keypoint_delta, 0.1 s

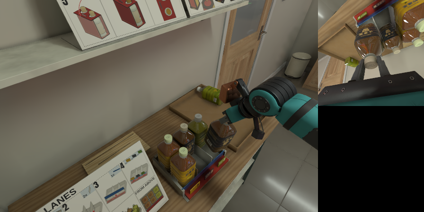R 231 465 470, -20 84 51, -92 1 -38, 33. Camera 769, -4 63 78, 100 7 0

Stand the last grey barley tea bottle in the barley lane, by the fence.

R461497500464505484489504472
